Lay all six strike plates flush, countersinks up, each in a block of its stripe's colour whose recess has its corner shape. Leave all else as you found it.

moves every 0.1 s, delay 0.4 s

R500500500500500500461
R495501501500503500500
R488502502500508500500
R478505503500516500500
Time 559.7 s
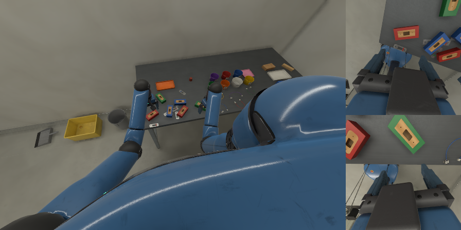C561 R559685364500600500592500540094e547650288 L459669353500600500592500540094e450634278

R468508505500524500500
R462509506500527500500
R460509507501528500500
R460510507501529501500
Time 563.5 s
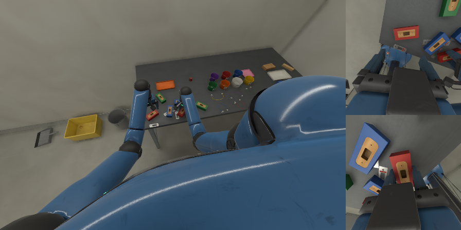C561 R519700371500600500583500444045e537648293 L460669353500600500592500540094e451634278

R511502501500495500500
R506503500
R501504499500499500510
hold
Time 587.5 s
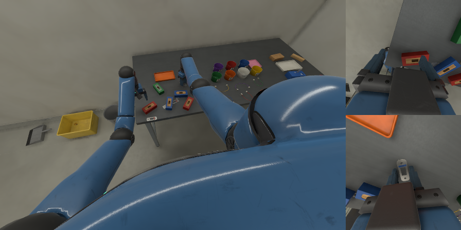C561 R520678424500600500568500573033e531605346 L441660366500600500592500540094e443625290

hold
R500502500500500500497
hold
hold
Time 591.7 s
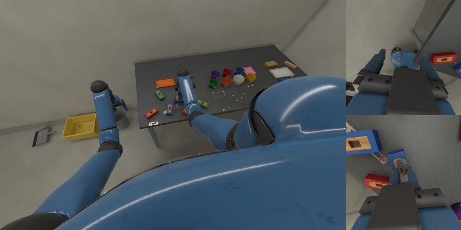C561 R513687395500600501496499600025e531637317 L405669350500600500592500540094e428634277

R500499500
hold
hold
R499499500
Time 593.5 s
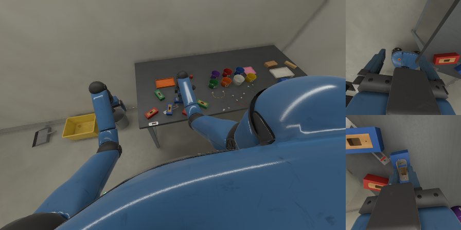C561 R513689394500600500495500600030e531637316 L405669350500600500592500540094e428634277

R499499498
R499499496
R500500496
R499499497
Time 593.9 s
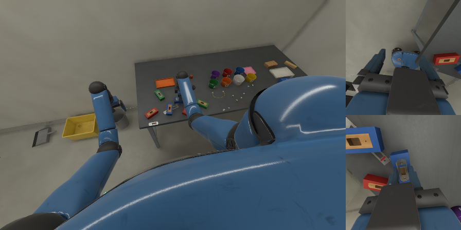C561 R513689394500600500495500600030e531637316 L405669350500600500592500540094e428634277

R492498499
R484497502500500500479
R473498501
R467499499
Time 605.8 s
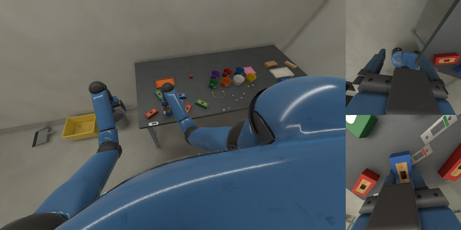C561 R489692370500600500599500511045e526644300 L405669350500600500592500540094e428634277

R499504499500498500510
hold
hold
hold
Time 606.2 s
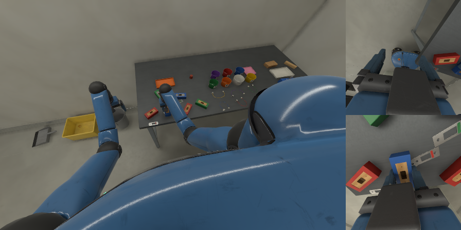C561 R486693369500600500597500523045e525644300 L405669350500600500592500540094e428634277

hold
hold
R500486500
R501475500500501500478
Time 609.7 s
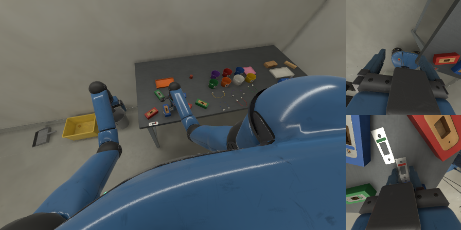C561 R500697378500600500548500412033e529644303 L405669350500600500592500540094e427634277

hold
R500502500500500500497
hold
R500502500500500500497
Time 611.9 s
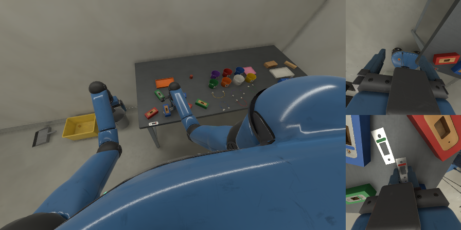C561 R502697378500600500548500412025e530644303 L405669350500600500592500540094e428634277

L500500500
hold
R502501501
R503501501
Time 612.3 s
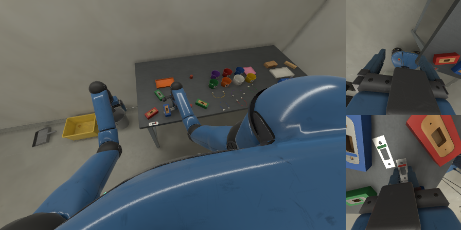C561 R504697378500600500548500412025e530644303 L405669350500600500592500540094e428634277

R504501502500500501500
R503501502498500504500
R501500501496500507500
R500494500497500506500
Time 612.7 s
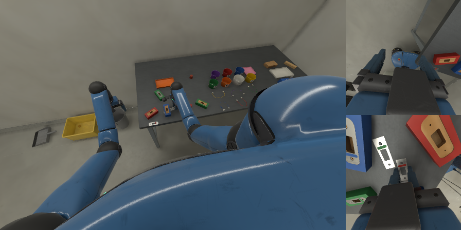C561 R504697378500600500548500412025e531644303 L405669350500600500592500540094e428634277

R500486500
R501476500501500498500 L500499500
R500472499502500496500
R492480497502499497500
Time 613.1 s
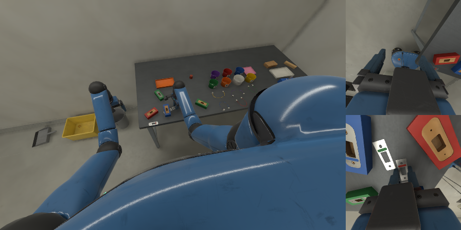C561 R505695378492600496548500412025e532644304 L404669350500600500592500540094e427634276

R482491494501497498500
R470497489500496499500
R459499486500495499500
R454499484500494499500
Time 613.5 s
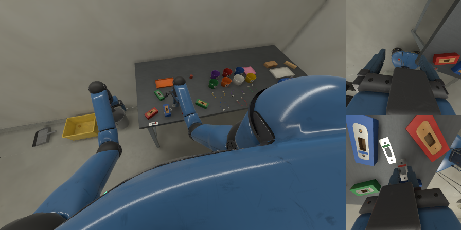C561 R503686378496600498548501412025e531643305 L404669350500600500592500540094e427634277

R454499483501494500500
R454500483501495500500
R455500484500495499500
R457500485500494499500
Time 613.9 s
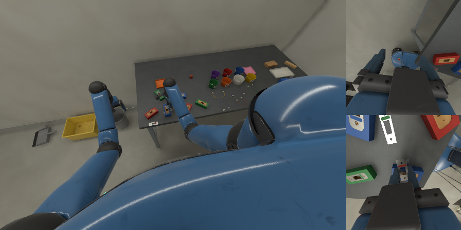C561 R487686372498600498555500417025e524643303 L405669350500600500592500540094e427634277

R461501486501495500500
R472504490501497500500
R483505494500498500500
R492503497
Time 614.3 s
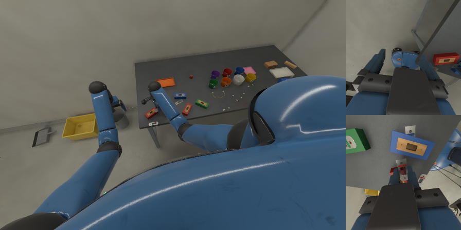C561 R467686365500600499562499422025e515640303 L405669350500600500592500540094e427634277

hold
R501500500
R501500500
hold
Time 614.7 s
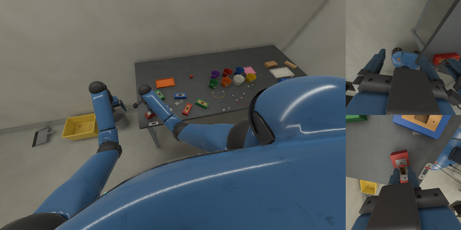C561 R458688362500600500565500424025e511638303 L405669350500600500592500540094e428634277

R499503500
R499505500500499500500
R499504500
R500503500500500500510
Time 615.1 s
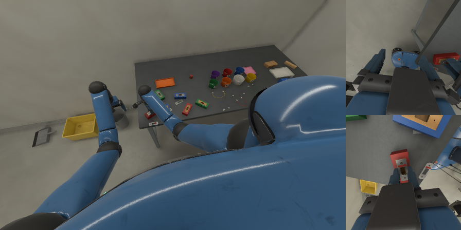C561 R458688362500600500565500424025e511639303 L405669350500600500592500540094e427634277

R500501500500500500505
hold
hold
hold
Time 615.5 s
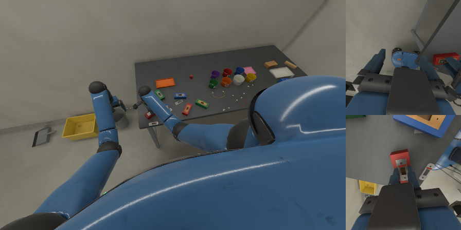C561 R457690362500600500565500424025e511638303 L405669350500600500592500540094e427634277

hold
hold
hold
R500500501
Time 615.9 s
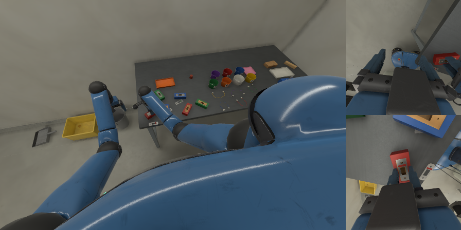C561 R457690362500600500565500424030e511638303 L405669350500600500592500540094e427634277

R500500503
R499499504
R499499503
R506498504
R514497508501500500479
R522498515
R526500520
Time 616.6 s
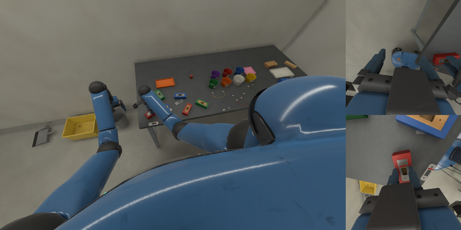C561 R457690363500600500565500424030e510638304 L405669350500600500592500540094e428634277

R518502514
R506503505500500500500
hold
R497500498
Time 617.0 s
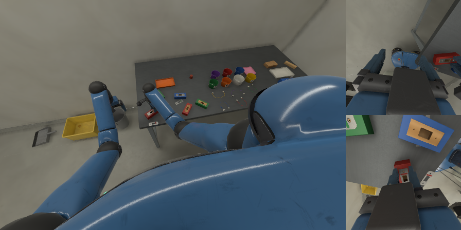C561 R466689370500600500565500424014e514638306 L405669350500600500592500540094e427634277

R496500497
R497499497
R497499497
R496499496
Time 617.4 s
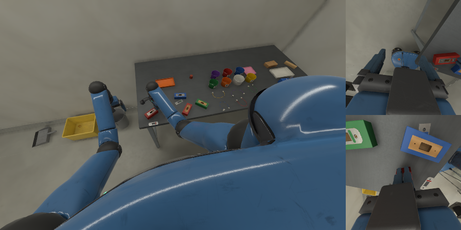C561 R467690371500600500565500424007e514638306 L405669350500600500592500540094e428634277

hold
hold
hold
R500496499500500500532
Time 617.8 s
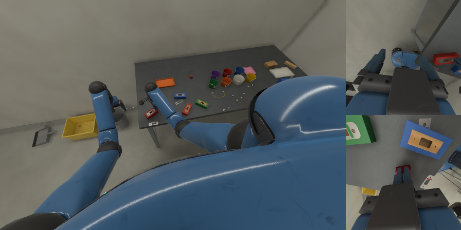C561 R465690369500600500565500424007e513638306 L404669350500600500592500540094e427634277

R500492497
R499490490500505500500
R498492481500510500500
R496495467500517500500
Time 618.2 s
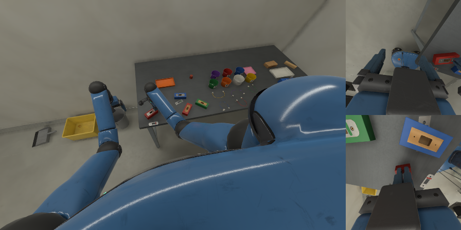C561 R465689369500600500565500424007e513638306 L405669350500600500592500540094e428634277

R496499457500523500500
R496501455500524500500
R496501458499523500500
R497504470499517500500
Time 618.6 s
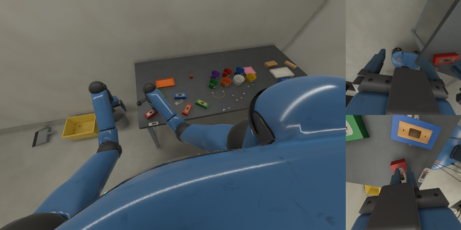C561 R464686358500600501548501412039e515641300 L405669350500600500592500540094e428634277

R498506482499510500500
R499505492
R499502498500501500500
R500500500
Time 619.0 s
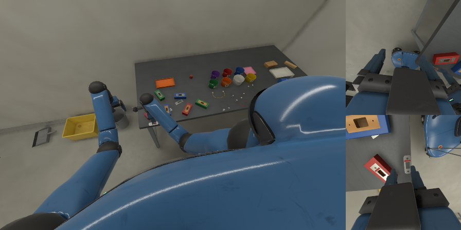C561 R463687342500600500520500402039e519646290 L405669350500600500592500540094e427634277

hold
hold
hold
R500508500501500501500
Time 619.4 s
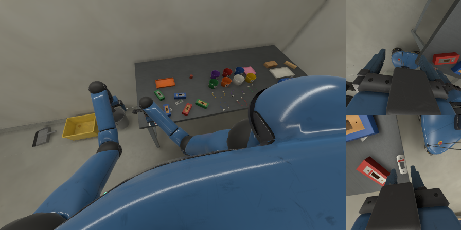C561 R462688341500600500518500402039e520647288 L405669350500600500592500540094e428634277

R500516500
R500519499501500500500
R500518500
R500514500
R500508500
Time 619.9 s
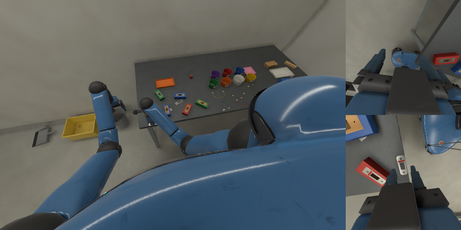C561 R462691341500600501518501402039e521647287 L405669350500600500592500540094e428634277

R500504500
hold
hold
R500502499500500500497
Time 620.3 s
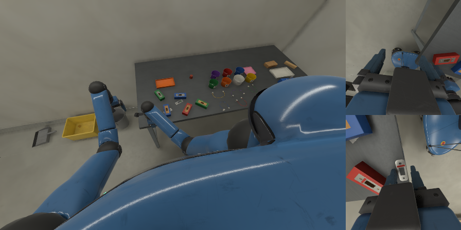C561 R462697341500600502518502402039e521648287 L405669350500600500592500540094e427634277

hold
R500502500499500500500
R500502499499500500496
hold
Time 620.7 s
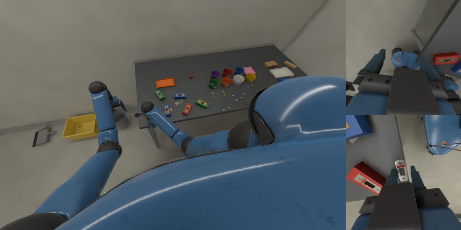C561 R462697341500600502518502402039e521648286 L404669350500600500592500540094e427634277

R501502498499500500497
hold
R501502498499500500497
hold
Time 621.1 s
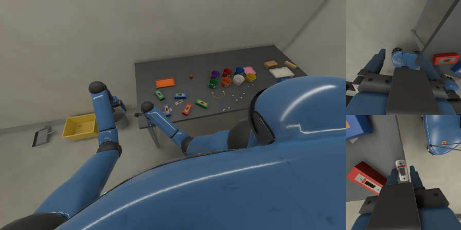C561 R462697341500600502518502402036e521648286 L404669350500600500592500540094e427634277

R501502497499500500497
hold
R501502497499500499497
hold
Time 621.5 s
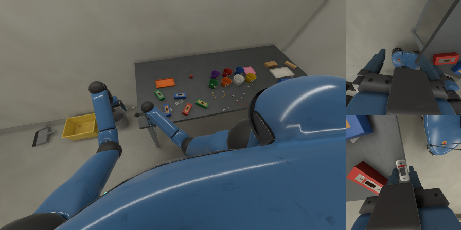C561 R462697341499600502518503402031e521648286 L404669350500600500592500540094e427634277

R501502498499500500497
L500500500
hold
hold
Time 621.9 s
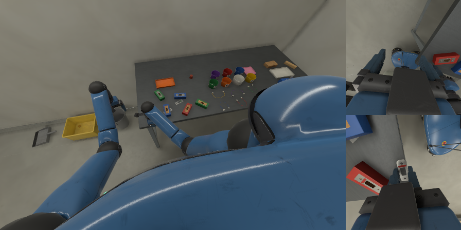C561 R462697341500600503518503402026e521648287 L405669350500600500592500540094e427634277

hold
R500501500498500505500
R500499501498500509500
R500493505499500506500
R499485509
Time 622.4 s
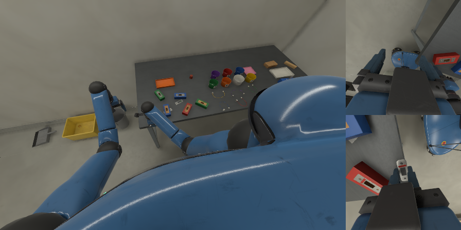C561 R462697341500600502518502402025e521648287 L405669350500600500592500540094e427634277

R499477507499500498500
R501474503499499496500
R508480504500496497500
R517490507501493498500
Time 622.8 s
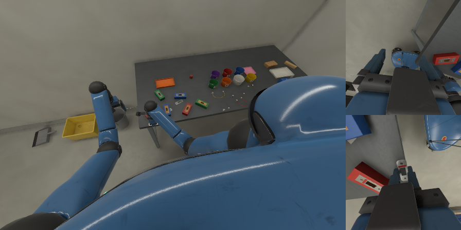C561 R462695342491600500518502402025e523648287 L404669350500600500592500540094e427634277

R530497512500489499500
R541499516500484499500
R545500518500482499500
R544500518500482499500
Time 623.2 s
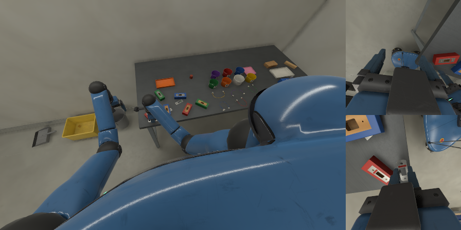C561 R465686345495600500522501403025e522647289 L405669350500600500592500540094e428634277

R544500519500482499500
R544500519501482499500
R544500518501482498500
R544500518501482498500
